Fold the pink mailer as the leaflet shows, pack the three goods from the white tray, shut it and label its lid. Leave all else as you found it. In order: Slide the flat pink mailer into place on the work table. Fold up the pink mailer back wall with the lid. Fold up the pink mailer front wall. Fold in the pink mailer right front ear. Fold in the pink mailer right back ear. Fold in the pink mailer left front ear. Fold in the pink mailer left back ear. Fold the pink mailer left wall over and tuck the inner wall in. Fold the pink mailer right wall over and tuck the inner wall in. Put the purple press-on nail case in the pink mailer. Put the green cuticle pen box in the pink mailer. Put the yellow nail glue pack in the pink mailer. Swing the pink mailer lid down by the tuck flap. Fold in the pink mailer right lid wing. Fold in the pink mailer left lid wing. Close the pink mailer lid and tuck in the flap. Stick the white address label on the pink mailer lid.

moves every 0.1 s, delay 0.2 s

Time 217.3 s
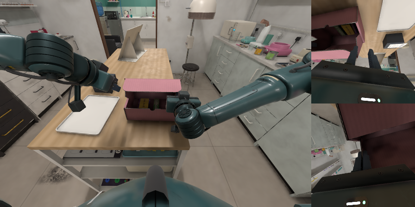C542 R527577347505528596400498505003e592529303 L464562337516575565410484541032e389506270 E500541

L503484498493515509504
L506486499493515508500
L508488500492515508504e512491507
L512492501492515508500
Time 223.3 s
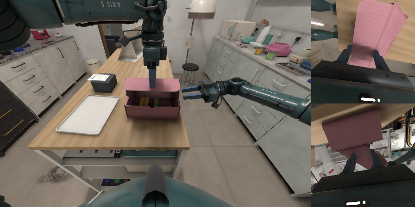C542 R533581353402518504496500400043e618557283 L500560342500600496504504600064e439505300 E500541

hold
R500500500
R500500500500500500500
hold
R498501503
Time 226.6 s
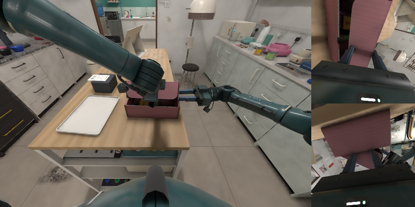C541 R529585357400507505495500400043e613564287 L500571348504563577503423563053e437493291 E500541

L499505505512500500500e512505505
L499506504511500500496e513506505
L499510502506499500500
L500514500
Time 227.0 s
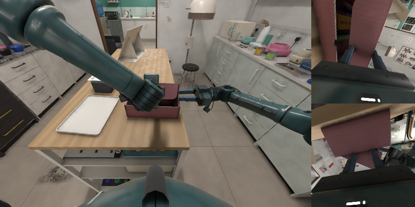C541 R529585357400507505495500400043e613564287 L500572349505549587503413549054e441495293 E500541

L499515500499500500500
L499516499496500500496
L499512498493499501500
L499507496492499501494
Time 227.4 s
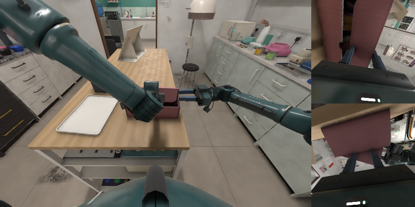C541 R529585357400507505495500400043e613564287 L500577347505547588502412547048e444498296 E500541

L499504496492500501500
L500503496493500501500
L500502498496500500500
hold
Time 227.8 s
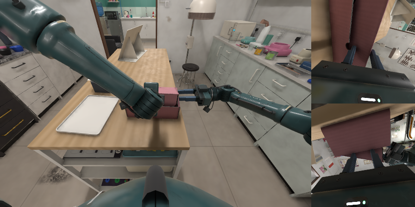C542 R529585357400507505495500400043e613564287 L499580345504557582503418557043e442498296 E500541

hold
L500501499495500500500
L499502498491501501503e494494495
L499503498488501501500
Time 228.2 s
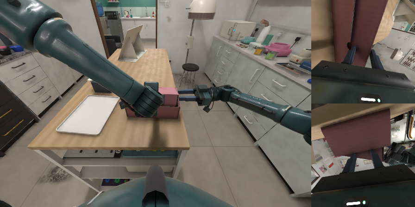C542 R529585357400507505495500400043e613564287 L499580344504560580503420560042e442498296 E500541

L499504498486501501500
L499506499485501501500
R502504500 L500508499485501501504
R508495501500501498500 L500508500486500501500
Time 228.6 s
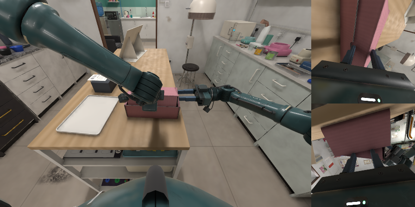C542 R529585357400507505495500400043e613564287 L499581343505574568505432573046e438496294 E500541

R515485501500502496500 L500507500489500501500
R520478500500502491500 L500508499494500500500
R522479499499501486500 L500511498498500500500e504503503
R522480499498500484500 L500515498
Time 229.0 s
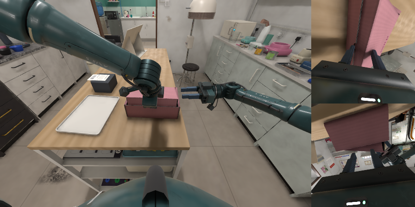C542 R534581357401512507493500400043e615561285 L499584342504585553507447584050e435498295 E500541

R522482498498500484500 L500517499
R519484499499500486500 L499517499
R515488499499500489500 L500513500
R509493499500500493500 L500508500
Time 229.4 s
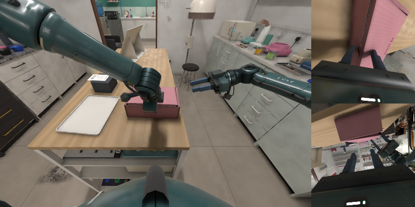C542 R543572356406535507492500400043e620549282 L499590342504585553506447585050e437500297 E500541

hold
hold
hold
R503499492499502496500 L500491501
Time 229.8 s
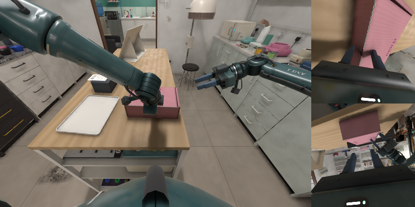C542 R547570356410543507492500400043e621545281 L499593342504585553506447584050e438502298 E500541

R508497482498504492496 L500482502
R513494474498506488500 L500476502
R515494470497506485496 L498477502501501500495
R516494469497507485500 L487480505503502499500e483490489
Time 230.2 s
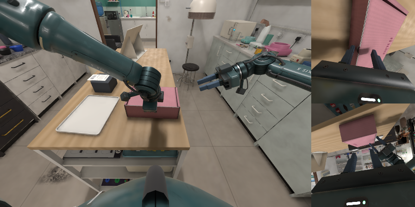C542 R549569350414550510488499401039e624542277 L499588342504585553506447585050e437500297 E500541

R516494468497507485497 L475482508506504498488e470491486
R516493467496507484500 L464480509509506497500e451500484
R515493469496507485500 L457479511510508496494e436512482
R513495473497506487500 L453481514511508496500e429527481
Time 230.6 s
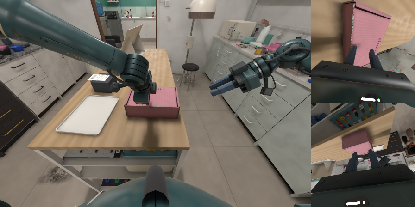C542 R556566336429569516477499403033e631537264 L491579345508581558509441581038e428496292 E500541

R511496479497504489500 L452484516512508496500e430539478
R507498489498502494500 L453491519511508496500e438545475
R502499496499501498497 L452497521511508496497e447544471
L452501523512508496500e457543469
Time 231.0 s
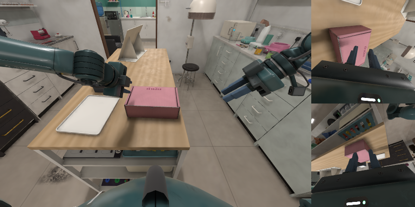C542 R562564326445581518469500405033e634536256 L472571351522569569514428568031e399507283 E500541

L452503524512508496500e466538469
L453504523511508496500e475532472
L456503522511508497500e482524476
L465503517509506498500e489518484
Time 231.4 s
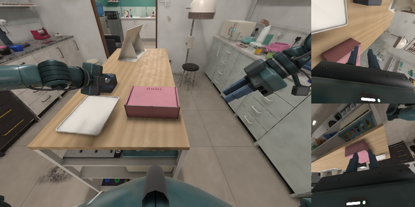C542 R562564325446582518469500405030e634536255 L451571361535554576516416552028e380525270 E500541

L476502512506504498500e494511491
L480501510505504498500e497507495
L480501510505504499500e497507495
L480502510505504499497e497511496
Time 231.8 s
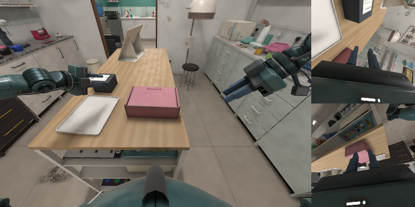C542 R562564325445582518469500405030e634536255 L437572368544543579517410540028e374533263 E500541

L482501510505503498500
L481502510505503498497
L481502509505504499500
L482502508505504499500
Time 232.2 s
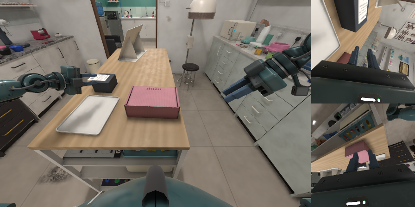C542 R562564325445582518469500405030e634536255 L428573372549536580516407532025e373538261 E500541

L479502510506504498500
L474502512507505498500
L479501510505504498500
L492500504503502499500
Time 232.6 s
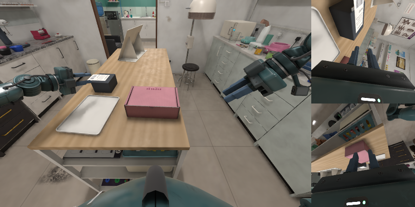C542 R562564325445582518469500405030e634536255 L419574377554528579515404524025e372548261 E500541

hold
hold
hold
hold
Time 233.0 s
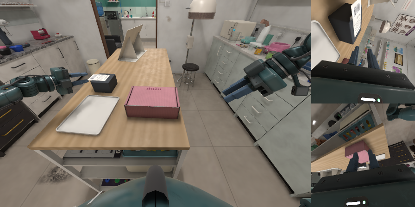C542 R562564325445582518469500405030e634536255 L415574379557524579515403519025e373553262 E500541

B500503500
B499506500
B498509500
B498511500
B498513500
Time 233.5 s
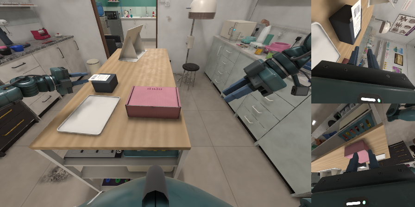C542 R562564325445582518469500405030e634536255 L415574379557524579515403519025e374553262 E500541

B497516500
B497519500
B497521500
B496523500
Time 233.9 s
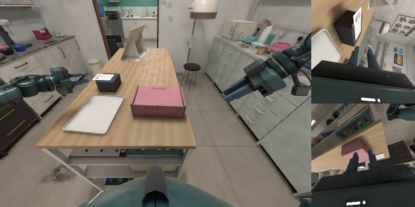C542 R562564325445582518469500405030e635536255 L415574379557524579515403519025e374553262 E500541

B495525500
B495527500
B495529500
B495531500
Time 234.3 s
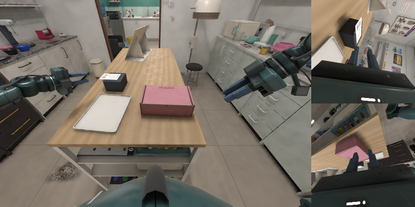C542 R562564325445582518469500405030e635536256 L415574379557524579515403519025e375553262 E500541

B495533500
B494534500
B494535500
B494537501
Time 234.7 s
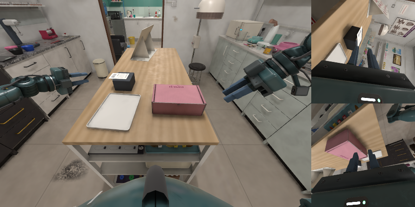C542 R562564325445582518469500405030e636536256 L415574379557524579515403519025e375553262 E500541

B494538501
B494538500
B493539500
B493539500
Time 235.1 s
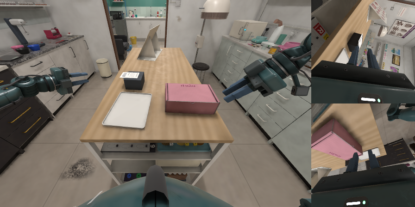C542 R562564325445582518469500405030e636536256 L415574379557524579515403519025e376553262 E500541

B493539500
B494539500
B494539500
B493539500
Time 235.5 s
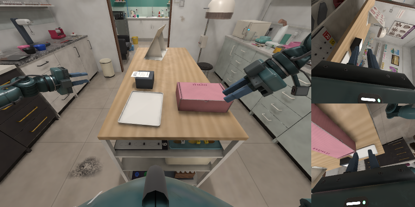C542 R562564325446582518469500405030e636536256 L415574379557524579515403519025e375553262 E500541

B493538500
B494537500
B494536500
B494536500
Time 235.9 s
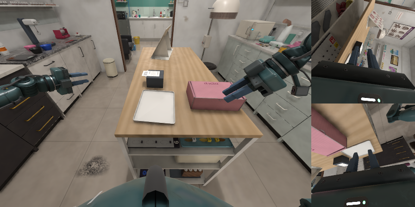C542 R562564325445582518469500405030e636536256 L415574379557524579515403519025e375553262 E500541

B494534500
B494532500
B495531500
B495529500
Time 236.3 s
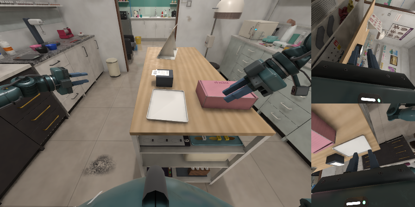C542 R562564325446582518469500405030e636536256 L415574379557524579515403519025e375553262 E500541

B496527501
B496525501
B496523500
B496520500
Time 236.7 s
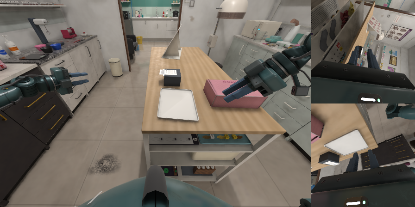C542 R562564325445582518469500405030e635536255 L415574379557524579515403519025e375553262 E500541

B497518500
B497516500
B498513500
B498511500
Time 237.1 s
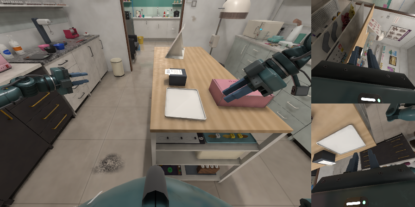C542 R562564325446582518469500405030e635536255 L415574379557524579515403519025e374553262 E500541

B499508500
B499505500
hold
B500501498
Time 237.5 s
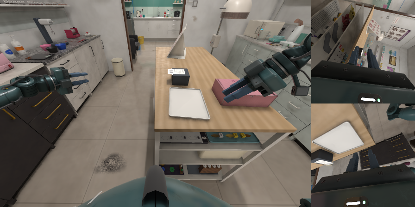C542 R562564325446582518469500405030e634536255 L415574379557524579515403519025e374553262 E500541

B500504495
B500507491
L499500500 B500510487
B500513483
